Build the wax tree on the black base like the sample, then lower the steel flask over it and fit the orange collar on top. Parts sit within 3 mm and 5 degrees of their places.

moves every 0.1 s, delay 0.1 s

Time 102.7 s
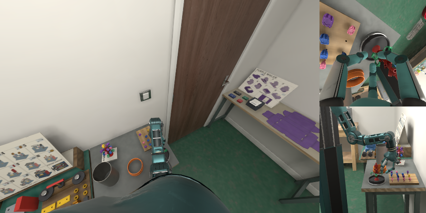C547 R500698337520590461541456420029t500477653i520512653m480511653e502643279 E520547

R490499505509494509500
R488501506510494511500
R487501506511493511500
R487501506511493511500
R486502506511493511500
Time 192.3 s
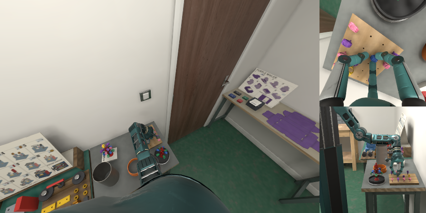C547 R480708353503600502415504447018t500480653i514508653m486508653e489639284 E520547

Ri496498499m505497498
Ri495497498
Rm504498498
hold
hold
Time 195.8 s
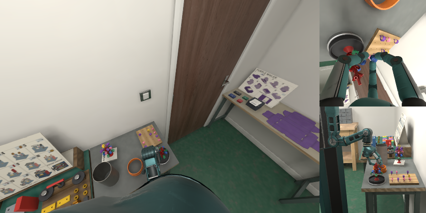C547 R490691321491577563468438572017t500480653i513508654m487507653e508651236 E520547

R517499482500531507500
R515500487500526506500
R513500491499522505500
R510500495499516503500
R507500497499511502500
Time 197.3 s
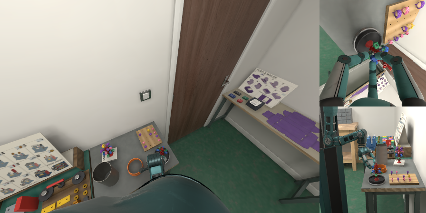C547 R502693313515578560517438576017t500480653i513508654m487507653e510650228 E520547

R501504503
hold
R500501501
hold
hold
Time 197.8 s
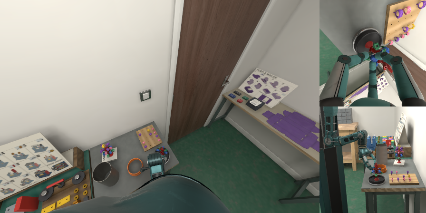C547 R502694314515578560517438576017t500480653i513508654m487507653e509650229 E520547

R501502502
R501504503
R501504504
R501503503
hold
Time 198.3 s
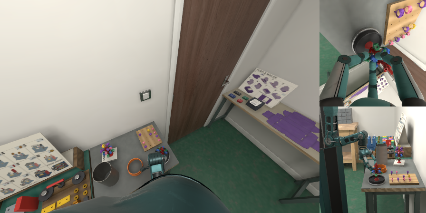C547 R503696315515578560517438576017t500480653i513508654m487507653e509650229 E520547

R500501500
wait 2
Ri500500499m501500500
Ri500500501
Rt500499500i501501500m499500500
Rt500498500i501501500m499501500
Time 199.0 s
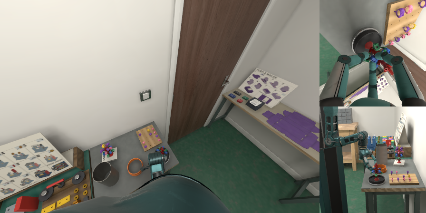C547 R503696315515578560517438576018t500480653i514508654m487508654e509651230 E520547

Rt500497500i502501499m498501499
Rt500496500i503501500m497502500
Ri503502500m497502500
Rt500501500i505503500m496503500
Ri503502499
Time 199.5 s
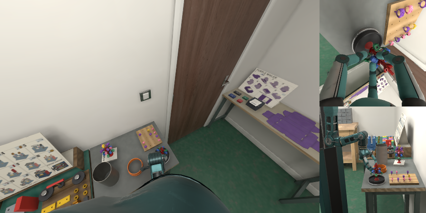C547 R503696315515578560517438576026t500475653i517510654m483510653e509651230 E520547

Rm498501499
Ri500500499
R500498499
R499496497
R499494495
R498493494
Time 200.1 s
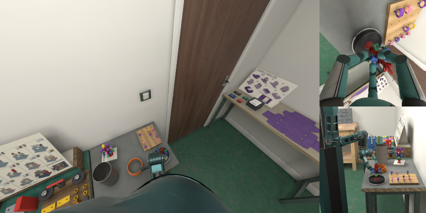C547 R503695315515578560517438576027t500478653i519511652m481511652e509650229 E520547

R498490493
R494491496500502502500
R490494502500505505500
R484498510499509508500
R480500517498511510500
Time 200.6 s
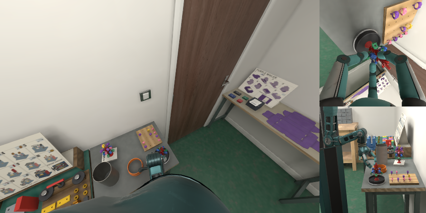C547 R500691313515579560521438576027t500478653i519511652m481511652e510650229 E520547

R475503524495513511500
R471507530493515512500
R467509536489517513500
R466510540486519513500
R467509541483519512500
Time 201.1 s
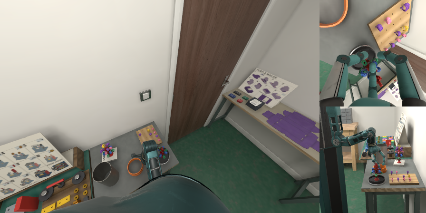C547 R487694325513587548551453572027t500478653i519511652m481511652e505651248 E520547

R469508539481517509500
R473507535481516508500
R478505528483514507500
R484505521486512506500
R489504514489509505500
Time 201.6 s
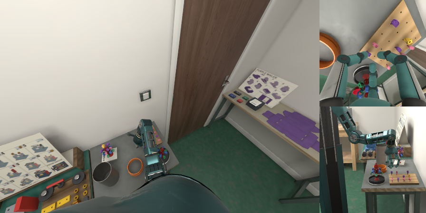C547 R471698344507599512578487561027t500478653i519511652m481511652e496639285 E520547

R494506508492506503500
R497508504
R500508501
hold
hold
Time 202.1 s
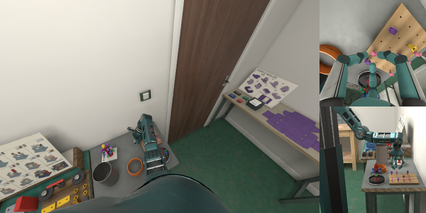C547 R468702347504600502583495556027t500478653i519511652m481511652e495635291 E520547

hold
R500500500500501500500
hold
R500500500500500500500
hold
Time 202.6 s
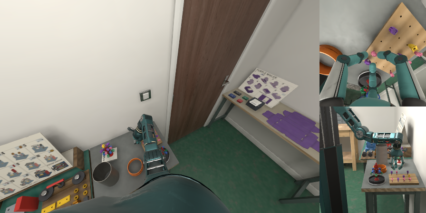C547 R468702347504600503583495555027t500478653i519511652m481511652e495635291 E520547

hold
R500505500500503500500t500502499i498499499m501499499
R499509501500506500500t500506498i494497498m506497498
R500512500500506500500t500502500i499499500m501500500
R500512501t500503499i496498499m504498499
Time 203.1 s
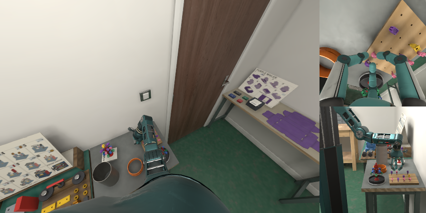C547 R468704347504600502586495551021t500481652i516509651m483510651e495635291 E520547

R501511500t500498501i502501501m499501501
R500508501
Ri502501501
hold
hold
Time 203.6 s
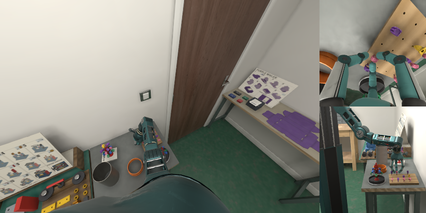C547 R468708347504600502586495550023t500480652i517510652m483510652e495635292 E520547

Ri497499500m503499500
hold
hold
Ri497499500m503499500
Rm503499500
Ri497499500
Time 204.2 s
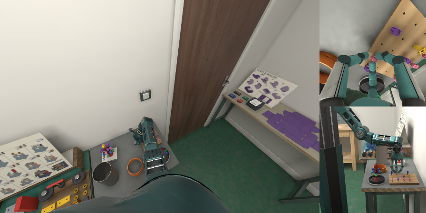C547 R468708347504600502586495550018t500480653i514508652m487508652e495635292 E520547

Rm503499500
Ri497499500
hold
Rm503498500
Ri497498500
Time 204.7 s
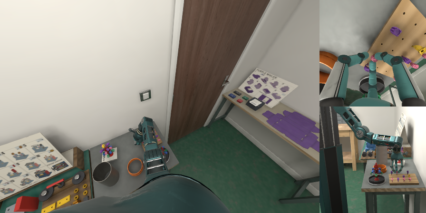C547 R468708347504600503586495550016t500480653i513507653m488507653e495635292 E520547

hold
Rm504498499
Ri495497498m504497498
hold
hold
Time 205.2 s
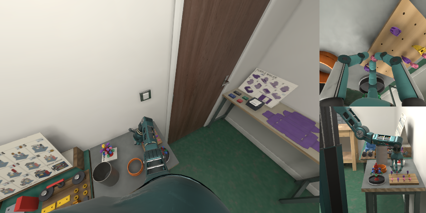C547 R468708347504600503586495550015t500480653i512507654m488507654e495635292 E520547

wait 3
R500499500
R500498500
R500495500
R500492500
R500487500
R501483500501500500500
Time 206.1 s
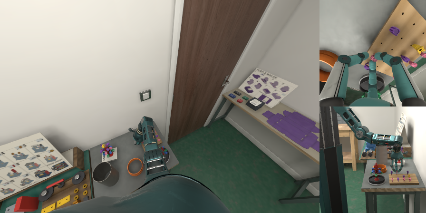C547 R468706347504600502586495550015t500480653i512507654m488507653e495635291 E520547

R503484499503497500500
R505489497506493499500
R508493495508489498500
R510494493511486497500
R514493490514483497500
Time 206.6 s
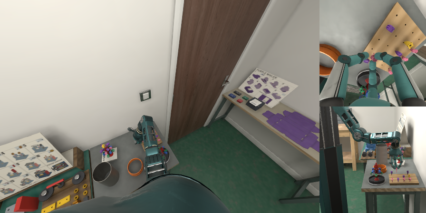C547 R470700346505599510582490557015t500480653i512507654m488507653e496639286 E520547

R517492486517479496500
R522489482520476496500
R525486478522475496500
R528483475523474495500
R530482474523474494500
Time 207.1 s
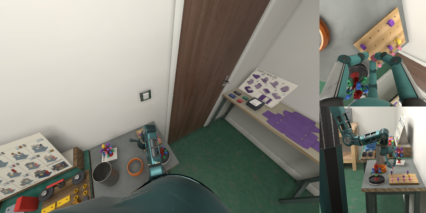C547 R480695340501591542555464576015t500480653i512507654m488507653e502648265 E520547

R531480473522473492500
R532478472520472491500
R532476471518471491500
R532476470516471491500
R531481472512474491500
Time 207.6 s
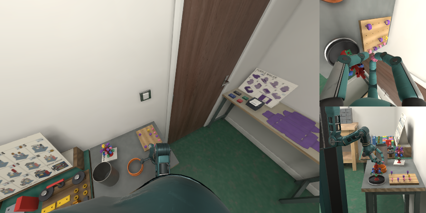C547 R495683326483570569511432572015t500480653i512507654m488507653e506651236 E520547

R528488475508478491500
R526500479503482491500
R523510484500486491500
R518515489497491492500
R513514494497494494500
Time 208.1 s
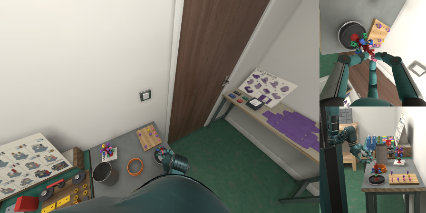C547 R509680314467566567475425561015t500480653i512507654m488507653e501650228 E520547

R507511499498497496500
R502508502
R499505503
hold
hold
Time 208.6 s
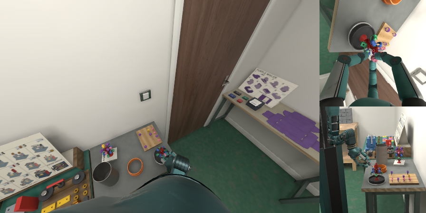C547 R512685313467570563467429562015t500480653i512507654m488507653e501650228 E520547

hold
hold
R500503501500499501500
R499506503500498503500
R499507504500498502500
R498506504
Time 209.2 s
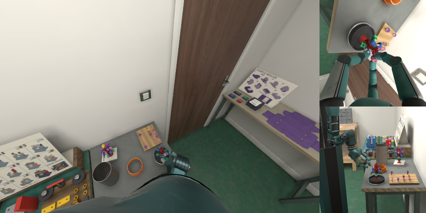C547 R512686313465569563468428561015t500480653i512507654m488507653e501650229 E520547

R498505504
R498504503
hold
hold
R500500500
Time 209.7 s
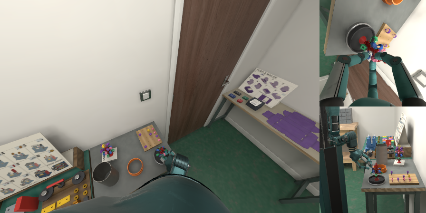C547 R511688315465569563467428561015t500480653i512507654m488507653e501650230 E520547

hold
R500501501
R499502502
R498504503
R498504503
R499503503
hold
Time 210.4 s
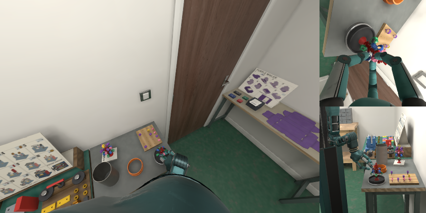C547 R511690316465569563467428561015t500480653i512507654m488507653e502650230 E520547

R500501500
hold
hold
Ri499499499m501499499
Ri499500500m501500500
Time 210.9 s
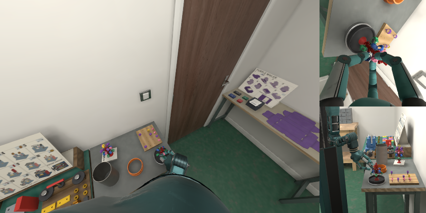C547 R511690316465569563467428561015t500480653i512507654m488507653e502651230 E520547

Ri501500500m499500500
Rt500498500i501501500
Rt500497500i502501500m499501500
Rt500496500i502501500m498501500
Rt500496500i505503499m495503499
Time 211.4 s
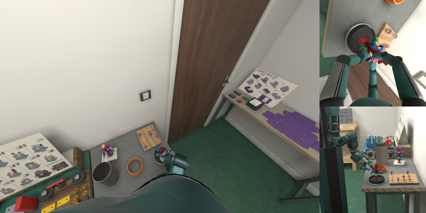C547 R511690316465569563467428561019t500478653i514508654m487508654e502650230 E520547

Rt500499500i506503499m494503499
Rt500501500i504502499
Rt500503500
hold
R500499499
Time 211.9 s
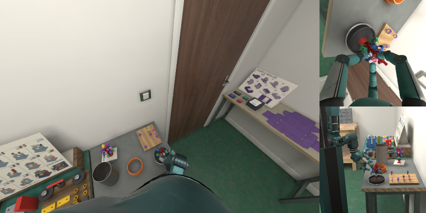C547 R511690316465569563467428561028t500477653i519511653m481511653e502650230 E520547

R501498498
R502496496
R503494495
R504491493500499500500m501500500
R504490492500497499500
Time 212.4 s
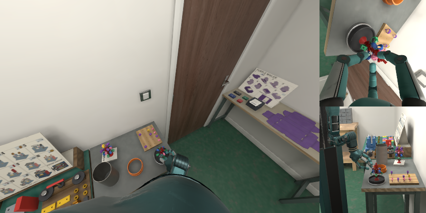C547 R512688314465569563467428561027t500478653i519511653m481511653e501650230 E520547

R502492494500495497500
R498495498500492494500
R495496501499488491500
R494496502499484489500
R492495504498480487500
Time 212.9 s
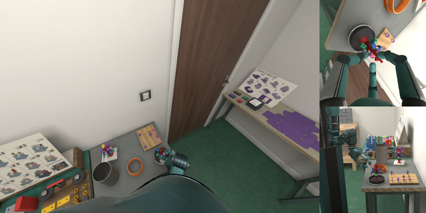C547 R511685312463573557452432556027t500478653i519511653m481511653e502650230 E520547

R490494504498476485500
R487494506498473482500
R485494507498471480500
R483495509498471479500
R483496509497471479500
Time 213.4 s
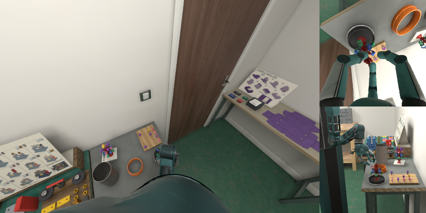C547 R505683315466586537415455527027t500478653i519511653m481511653e506651236 E520547

R482497510495471479500
R482498512493472478500
R482500514491473477500
R482503516489475476500
R484507518487477476500
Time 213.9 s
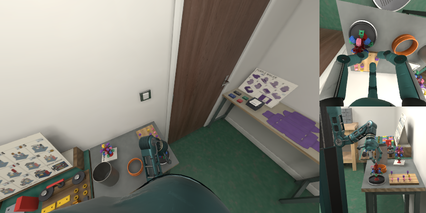C547 R497682320490598514402493482027t500478653i519511653m481511653e504651249 E520547

R487509518486479476500
R491509515487482477500
R493508513488484479500
R495506509490487483500
R496504507492489487500
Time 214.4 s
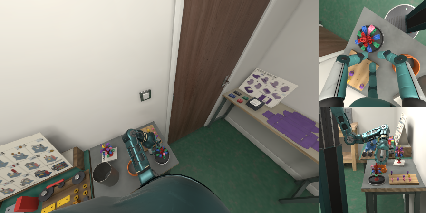C547 R492686327529595494417522449027t500478653i519511653m481511653e494648264 E520547

R498504505494491490500
R499505504495494493500
R502507502497497496500
R503508500
hold
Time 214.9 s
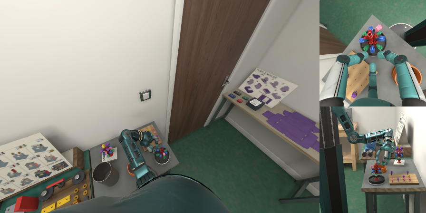C547 R492689329543589489427528438027t500478653i519511653m481511653e490646268 E520547

R501502499
hold
hold
hold
R503503500501500501500t500502499i497498498m503498498
R506507500501500502500t500506498i492496497m508496497
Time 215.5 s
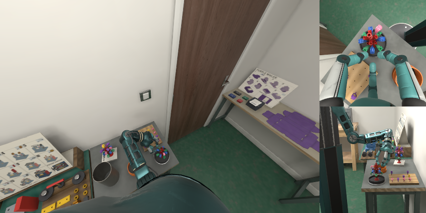C547 R493690329543590490427528438027t500478653i519511653m481511653e490646268 E520547

R507510499501500502500t500502499i497498499m503499499
R506511498t500503499i495497498m505497498
R505510499t500498502i503502502m497502502
R504508499t500499501
Rt500498501
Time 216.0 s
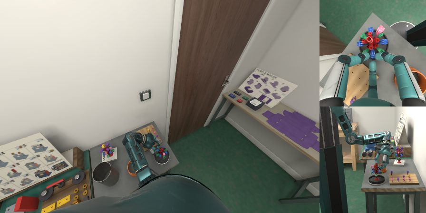C547 R495695328541591491426527438018t500481652i514508651m486508651e492647266 E520547

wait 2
Rt500503501i497499501
hold
Rt500504500i497498500
Rt500504499i497498499
hold
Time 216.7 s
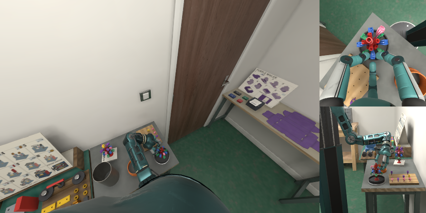C547 R496695328541591491426527438019t500483653i515508654m483510653e493647266 E520547

Ri497498499
Rt500504499i495497498
Rt500505499
Rt500506499i494497497
hold
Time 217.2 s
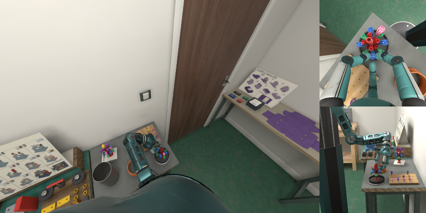C547 R496695328541591491426527438016t500485653i513508653m483510653e493647266 E520547

Rt500505498
Rt500505497
hold
hold
hold
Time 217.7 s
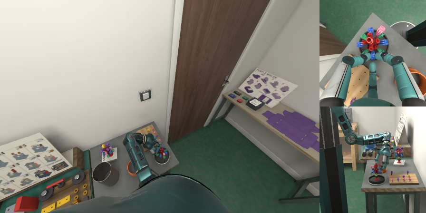C547 R496695328541591491426527438016t500486653i513508653m483510653e493647266 E520547

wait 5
R501500500499498502500
R502500500498495504500
R503499499497494505500
R503499499497495505500
R502500500
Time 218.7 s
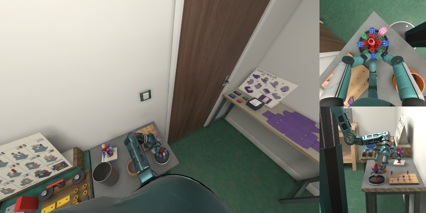C547 R496695328537592490428522434016t500486653i513508653m483510653e494648264 E520547

hold
R500501500500499500500
hold
hold
hold
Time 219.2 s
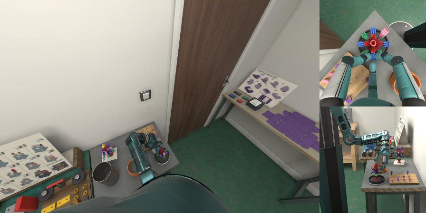C547 R497695328535593490430519431015t500486652i513508653m483510653e495648263 E520547

Rt500499500i499500500
Rt500499500
Ri501500500m499501500
Rt500499500i502501500m498501500
Rt500498500i502501500m497502500
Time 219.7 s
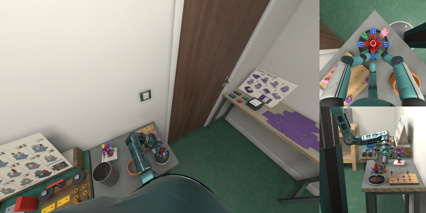C547 R497695328535593490430519431017t500485653i514508653m483510653e495648264 E520547

Rt500497500i503502500m497502500
Rt500494500i504502500m497502500
Rm499500500
Rm501499500
hold
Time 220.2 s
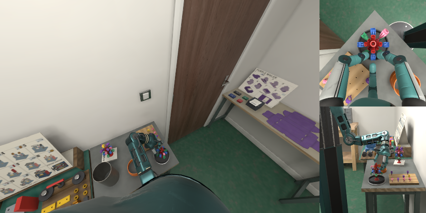C547 R497695328535593490430519431027t500479653i518510653m480512653e495648263 E520547

R500499500
R499498500
R498496501
R497493501
R497490502
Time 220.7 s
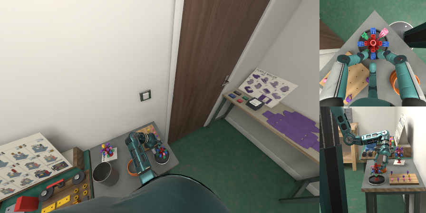C547 R496694328535593490430519431027t500478653i519511653m481511653e495648264 E520547

R496488502
R496490507500500502500
R497495514499500505500
R498501524499501507500
R499506532499501509500
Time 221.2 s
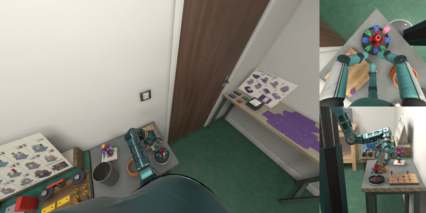C547 R494690332531594489429516431027t500478653i519511653m481511653e494647267 E520547

R500508540500500511500
R500510547500499513500
R500511551501499513500
R500511552501500513500
R500510548501500513500
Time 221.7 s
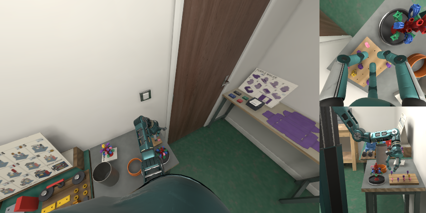C547 R494695355512599489427501431027t500478653i519511653m481511653e493640284 E520547

R501508542501500513500
R501507533502499512500
R500507524502499510500
R500508514502500507500
R499509505
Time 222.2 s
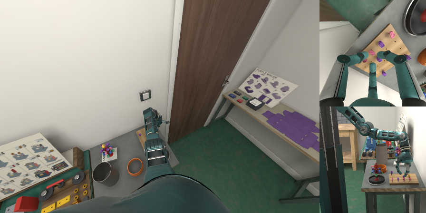C547 R493700373491599490429486431027t500478653i519511653m481511653e496626303 E520547

R499508500
R499505500
R500501500
hold
hold
